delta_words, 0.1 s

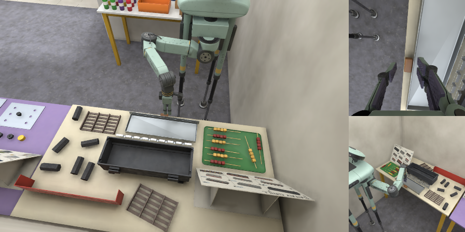R -21 892 657, 1 100 0, -5 0 -100, 48. Base. Camera 985, 2 83 56, 100 -2 0

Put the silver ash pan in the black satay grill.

R left 22 down 17 near 4 cw 5
